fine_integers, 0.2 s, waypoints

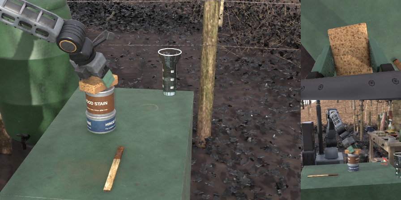R 243 -473 1064, 48 -27 -83, -48 -87 0, 61. Camera -1025 -796 1561, 91 12 -40, 13 -99 0
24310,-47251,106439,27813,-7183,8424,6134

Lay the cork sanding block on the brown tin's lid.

24310,-47244,106139,27870,-7210,8380,8434
